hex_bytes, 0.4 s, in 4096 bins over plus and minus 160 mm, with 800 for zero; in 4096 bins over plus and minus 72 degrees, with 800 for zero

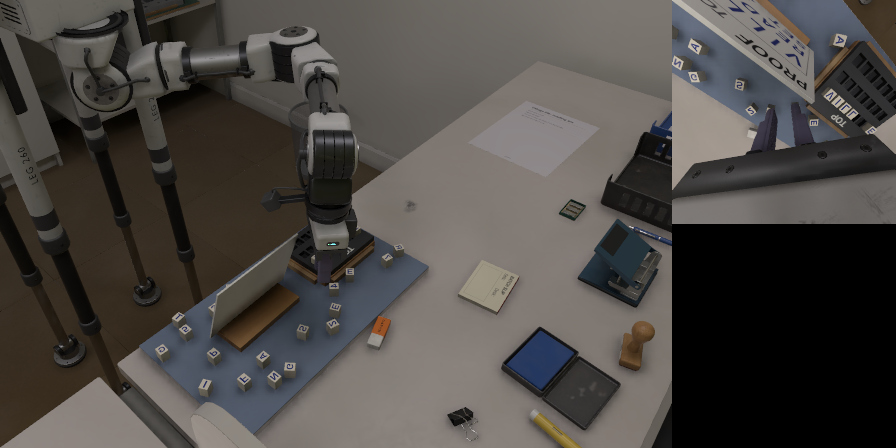R -17 649 638, -7 100 -1, -18 0 98, 21. Camera 1494, 0 65 76, 100 -1 0

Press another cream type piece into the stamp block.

B5A3E686E7B484BB7ECF3
